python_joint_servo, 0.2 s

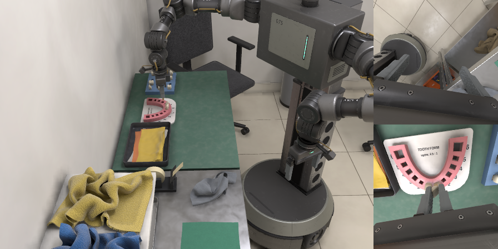R joints 89 59 -109 98 -71 -3 -21, 477 -447 104, 0 0 -100, -49 -87 0, 14. L joints 101 52 -119 132 -70 -8 -111, 379 328 149, 0 -1 -100, 99 -14 0, 108. Torso joints 755. Base. Camera 1190 850 1096, -42 -65 -63, -82 58 -5
right.servo_j([1.557, 1.022, -1.896, 1.712, -1.239, -0.051, -0.374])
right.gripper.move(0.014)
left.servo_j([1.764, 0.907, -2.071, 2.310, -1.226, -0.136, -1.937])
left.gripper.move(0.108)
torso.move(0.755)
base.move(0.000, 0.000, 0.000)

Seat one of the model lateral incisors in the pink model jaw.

right.servo_j([1.559, 0.978, -1.901, 1.709, -1.233, -0.054, -0.495])
right.gripper.move(0.000)
left.servo_j([1.763, 0.907, -2.072, 2.309, -1.225, -0.137, -1.937])
